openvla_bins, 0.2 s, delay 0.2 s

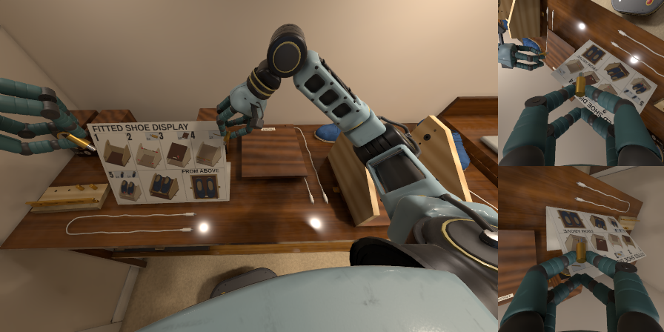R -57 -101 444, -56 46 69, -82 -17 -55, 6, tips 19 -11 129, 19 11 130, -19 5 128, -19 -5 128. L -297 -60 276, 41 13 90, -74 63 24, 6, tips 19 10 129, 19 -12 131, -19 -5 128, -19 5 128. Base. Camera 592, 0 -60 -80

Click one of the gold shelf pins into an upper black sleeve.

132 127 129 128 128 128 0 128 128 128 128 128 128 128 128 128 128 128 128 132 127 128 128 127 128 0 128 128 128 128 128 128 128 128 128 128 128 128 127 97 113
